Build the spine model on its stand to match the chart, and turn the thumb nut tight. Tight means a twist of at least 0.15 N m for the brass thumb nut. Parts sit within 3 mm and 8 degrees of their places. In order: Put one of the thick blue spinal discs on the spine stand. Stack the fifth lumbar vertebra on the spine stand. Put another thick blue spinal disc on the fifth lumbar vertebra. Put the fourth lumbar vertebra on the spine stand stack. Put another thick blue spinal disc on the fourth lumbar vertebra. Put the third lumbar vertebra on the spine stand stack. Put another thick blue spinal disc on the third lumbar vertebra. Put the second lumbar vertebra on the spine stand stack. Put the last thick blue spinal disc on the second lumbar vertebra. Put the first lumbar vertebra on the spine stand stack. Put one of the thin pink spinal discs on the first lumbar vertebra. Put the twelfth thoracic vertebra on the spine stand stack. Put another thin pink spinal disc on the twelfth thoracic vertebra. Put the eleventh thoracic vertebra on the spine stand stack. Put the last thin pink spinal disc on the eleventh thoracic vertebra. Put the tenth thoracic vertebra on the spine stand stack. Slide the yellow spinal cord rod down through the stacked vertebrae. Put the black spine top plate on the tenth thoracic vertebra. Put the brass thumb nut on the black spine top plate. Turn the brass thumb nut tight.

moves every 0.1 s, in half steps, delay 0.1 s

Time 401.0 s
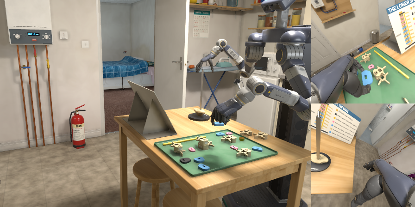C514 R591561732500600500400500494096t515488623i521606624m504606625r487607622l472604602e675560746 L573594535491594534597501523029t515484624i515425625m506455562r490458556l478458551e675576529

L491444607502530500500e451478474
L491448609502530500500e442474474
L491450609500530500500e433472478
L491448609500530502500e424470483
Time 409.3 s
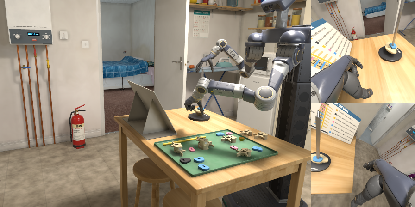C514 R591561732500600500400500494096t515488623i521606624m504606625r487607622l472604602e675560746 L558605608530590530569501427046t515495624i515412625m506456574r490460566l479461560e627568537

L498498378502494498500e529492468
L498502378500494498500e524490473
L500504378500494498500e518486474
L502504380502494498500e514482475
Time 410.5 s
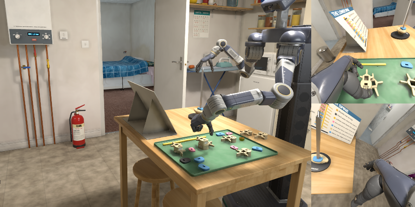C514 R591561732500600500400500494096t515488623i521606624m504606625r487607622l472604602e675560746 L558612545529589536576501435046t515495624i515412625m506456574r490460566l479461560e636561525

hold
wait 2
L500500502
hold
L502498502
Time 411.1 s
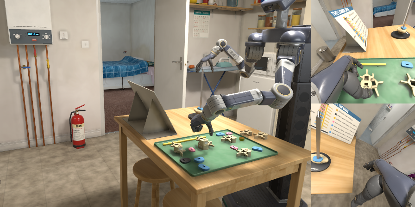C514 R591561732500600500400500494096t515488623i521606624m504606625r487607622l472604602e675560746 L558612545529589535576501435046t515495624i515412625m506456574r490460566l479461560e635561525

hold
hold
L502518500500500498500
L504538501
L502542502
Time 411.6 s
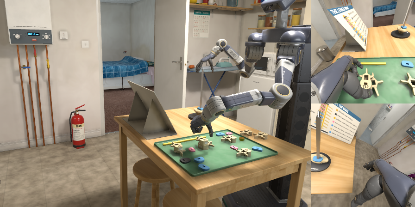C514 R591561732500600500400500494096t515488623i521606624m504606625r487607622l472604602e675560746 L558615545530589535576500435046t515495624i515412625m506456574r490460566l479461560e635562525

L502538502502500500500
L502526500
L502516500
L502508500498500500500
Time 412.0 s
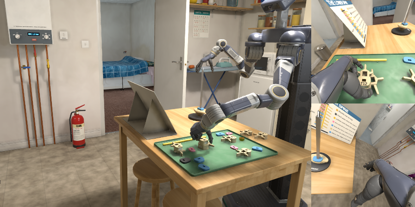C514 R591561732500600500400500494096t515488623i521606624m504606625r487607622l472604602e675560746 L558622546530588536576501435046t515495624i515412625m506456574r490460566l479461560e633564528

hold
hold
Lt500495500i500504500
L502500500i500505500
Lt500495500i500505500
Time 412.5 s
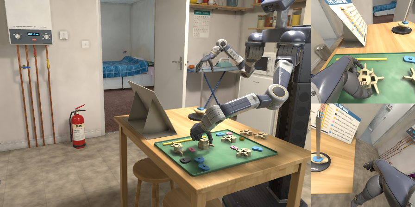C514 R591561732500600500400500494096t515488623i521606624m504606625r487607622l472604602e675560746 L558623546530588536576500435043t515493624i515414625m506456574r490460566l479461560e633564528

Lt500496500i500505500
Lt500496500i500505500
Lt500496500i500505500
Lt500496500i500505500
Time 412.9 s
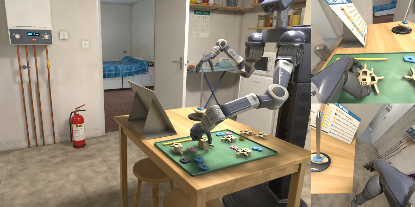C514 R591561732500600500400500494096t515488623i521606624m504606625r487607622l472604602e675560746 L558623546530588536576500435036t515488624i515419625m506456574r490460566l479461560e633564528

Lt500495500i500505500l500500499
Lt501488499i501511499m500500497r500500497l500500498
Lt501483498i502517497l501500497
Lm500500497r500500497
L502496500t501481498i502519497m500500497r500500497l501499497
L502476500t501481497i501518497m500500497r500500497
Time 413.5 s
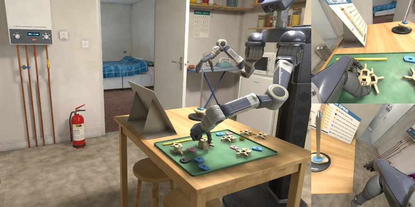C514 R591561732500600500400500494096t515488623i521606624m504606625r487607622l472604602e675560746 L558623546530588536576500435033t515487624i515422625m506456571r491460563l479461557e633564528

L500454500500498500500m500500497l500500498
L498444502500486500500m500500497r500500497l500500498e527496479
L494444503500470500500e543504478
L487458506500456500500m500500497r499499497l500499498e551518489
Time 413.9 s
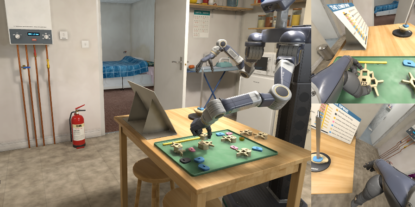C514 R591561732500600500400500494096t515488623i521606624m504606625r487607622l472604602e675560746 L558615546529588537579500439033t515487624i514422625m506456568r491460560l479461554e636563526

L481476509502446500500e551528499
L477492510502442500500m500500497l500499498e550532505
L477502510500440500500e545532512
L480506512500440500500m500499498r500499499l500499499e540530517
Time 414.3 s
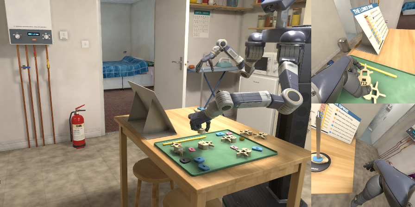C514 R591561732500600500400500494096t515488623i521606624m504606625r487607622l472604602e675560746 L553610548513588545596500473033t515487624i514422625m506456564r490460557l479459552e648568524

L482508511500442500500
L482512511500442500500
L482514511500442500500r500498499
L484518511500442500500
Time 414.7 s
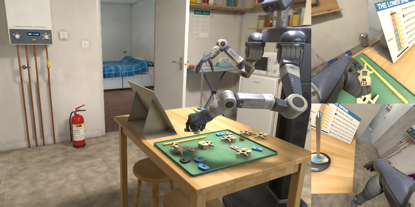C514 R591561732500600500400500495096t515488623i521606624m504606625r487607622l472604602e675560746 L548612550492588546598499518033t515487624i514422625m506455563r490459556l478459551e655575529

L486522511500440500500
L487526508500440500500
L491534506500444500500
L495548505498456500500
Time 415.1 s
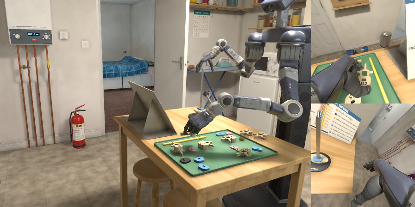C514 R591561732500600500400500494096t515488623i521606624m504606625r487607622l472604602e675560746 L543617552473588539581499559033t515487624i514422625m506455563r490457556l478458551e657584541

L498558502498472498500e496516531
L500550500500486498500e499508514
L502536498500496500500e499504508
L502520498e501502504
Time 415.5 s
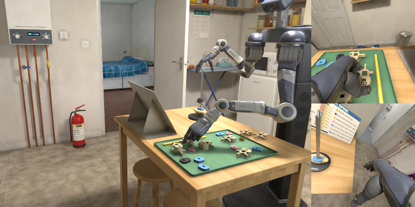C514 R591561732500600500400500494096t515488623i521606624m504606625r487607622l472604602e675560746 L542627553465589531565499576033t515487624i514422625m506455563r490457556l478458551e656588549

hold
hold
hold
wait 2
Lt500491499i501509499
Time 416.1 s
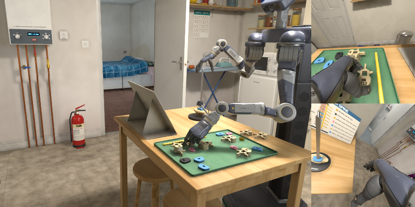C514 R591561732500600500400500494096t515488623i521606624m504606625r487607622l472604602e675560746 L542630553465589531565500576034t515487624i514421625m506455563r490457556l478458551e656588549

L502502500t499500500i500501500
L502500500t500501500i500498500
L502496500t500502500i500497500
L502478500t500503500i500496500
L504456497500498500500t500508500i500492500m500501503r500501502l500501501
L509442496500488500500t500506500m500501507r500503503l500501504
L517440495500474500500m500502507r500502506l500501503e497500505
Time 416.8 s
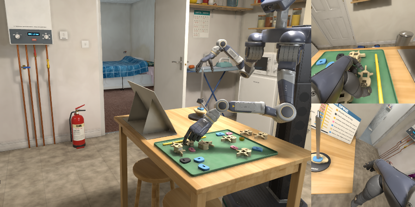C514 R591561732500600500400500494096t515488623i521606624m504606625r487607622l472604602e675560746 L542625553465589530565499576041t515491624i514416625m506455563r490457556l478459551e656588549

L526452495500460500500m500501507r500501504l501501505e494504513
L529468493500448500500m500500505l500500503e489506520
L529480493500444500500m500499504r500499504l500500503e481504520
L529486493500444500500t500499500l500500502e476500514
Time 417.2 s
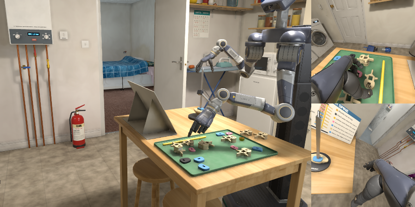C514 R591561732500600500400500494096t515488623i521606624m504606625r487607622l472604602e675560746 L546615551458589519541499591046t515495624i514411625m506457572r490460561l478460556e655589552

L531490492498442500500e469496510
L531494492498442500500r500500502e463494507
L531498492500444500500r500501501l501501501e461492507
L533502492500444500500e461490509
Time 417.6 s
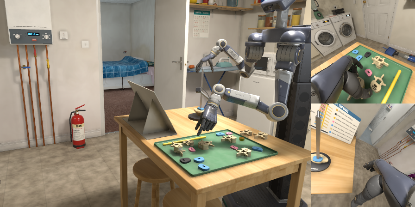C514 R591561732500600500400500494096t515488623i521606624m504606625r487607622l472604602e675560746 L553612549453588499498500600046t515495624i514411625m506456574r490459565l478460558e649589554

L531510490500448498500
L527516493500454498500
L517520495500466500500
L511522496500480500500
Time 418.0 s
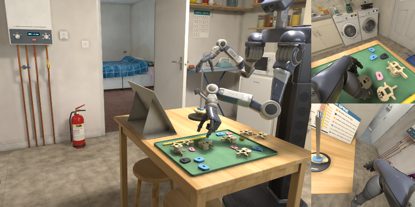C514 R591561732500600500400500494096t515488623i521606624m504606625r487607622l472604602e675560746 L559614547458589481459500591046t515495624i514411625m506456574r490460566l479461559e641587557

L506514497
hold
hold
hold
hold
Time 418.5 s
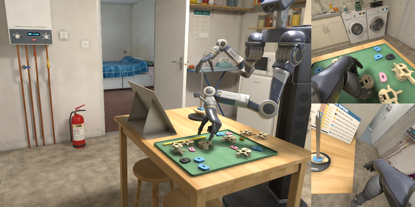C514 R591561732500600500400500494096t515488623i521606624m504606625r487607622l472604602e675560746 L560618546460589477452500587046t515495624i514411625m506456574r490460566l479461559e640587558

hold
L502500498
hold
L502500498
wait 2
L502518500
L502538500500500502500
L502542500
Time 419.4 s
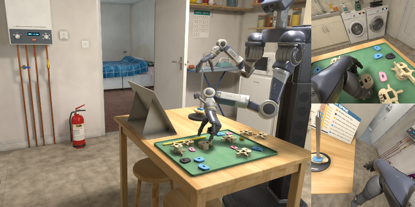C514 R591561732500600500400500494096t515488623i521606624m504606625r487607622l472604602e675560746 L560621546459588477452500587046t515495624i514411625m506456574r490460566l479461559e640587558

L502538500
L502528498
L502518498
hold
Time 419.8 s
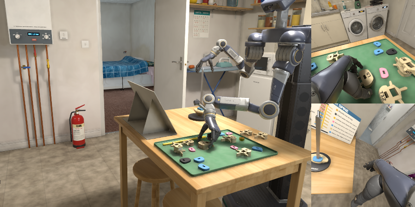C514 R591561732500600500400500494096t515488623i521606624m504606625r487607622l472604602e675560746 L560628546459588477452500587046t515495624i514411625m506456574r490460566l479461559e642588560

hold
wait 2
L502500500t500496500i500505500
L502502500t500495500
Li500505500
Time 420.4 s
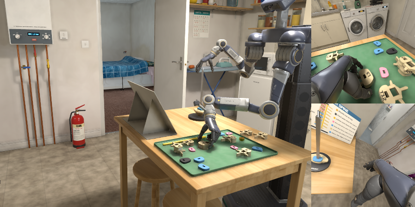C514 R591561732500600500400500494096t515488623i521606624m504606625r487607622l472604602e675560746 L560629546459588477452500587045t515494624i514412625m506456574r490460566l479461559e642588560

Lt500496500i500505500
Lt500496500i500505500
Lt500496500i500505500
Lt500496500i500505500
